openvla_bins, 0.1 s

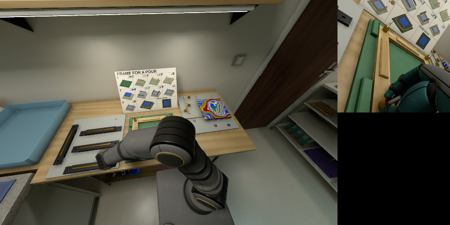R -201 211 625, -1 64 77, 37 -71 59, 10, tips 12 27 104, 18 50 105, 3 50 105. Base. Head -9 49. Camera 654, 0 -66 -75

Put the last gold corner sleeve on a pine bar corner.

128 128 128 128 129 129 0 128 124 129 128 130 129 128 130 129 128 128 128 128 128
